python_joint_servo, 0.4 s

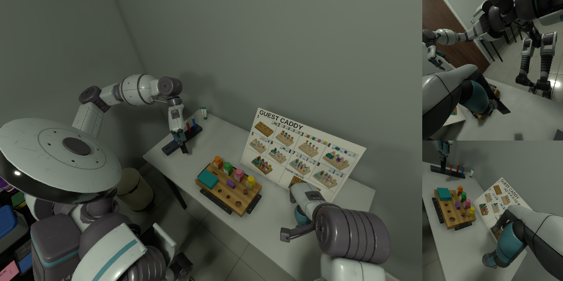R joints 148 101 -84 126 107 -78 -7, 498 -456 1034, 0 -1 -100, 83 56 0, 44, tips 22 13 153, 22 102 155, 9 54 92. L joints 131 53 -82 117 135 -80 -61, 532 104 980, -6 -5 -100, 59 81 -7, 0, tips 21 -48 153, 25 -68 155, 9 -55 79. Torso joints 279. Camera 221 -454 1634, 45 50 -74, 63 -76 -13
right.servo_j([2.584, 1.770, -1.472, 2.194, 1.872, -1.355, -0.119])
right.gripper.move(0.044)
right.move_thumb(0.022, 0.013, 0.153)
right.move_index(0.022, 0.102, 0.155)
right.move_middle(0.009, 0.054, 0.092)
left.servo_j([2.291, 0.930, -1.436, 2.046, 2.348, -1.388, -1.072])
left.gripper.move(0.000)
left.move_thumb(0.021, -0.048, 0.153)
left.move_index(0.025, -0.068, 0.155)
left.move_middle(0.009, -0.055, 0.079)
torso.move(0.279)

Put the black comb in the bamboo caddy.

right.servo_j([2.585, 1.774, -1.472, 2.194, 1.879, -1.352, -0.121])
left.servo_j([2.256, 0.558, -1.441, 1.859, 2.381, -1.573, -1.321])
left.move_thumb(0.022, -0.059, 0.149)
left.move_index(0.026, -0.057, 0.151)
torso.move(0.278)
